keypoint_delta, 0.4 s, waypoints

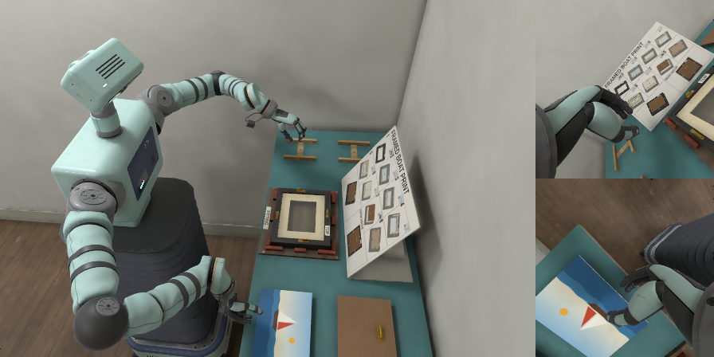R -83 974 463, 82 56 -10, -55 83 7, 46, tips 13 10 104, 20 69 106, 5 69 105. L 58 794 994, 32 94 -9, -91 34 25, 21, tips 13 -22 104, 20 -56 106, 6 -56 105. Base. Camera 1017, -3 70 71, 100 4 0

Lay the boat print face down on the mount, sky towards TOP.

R523515497497502499502495498t500500500i500500500m500501500 L500500500t500500500m500500500
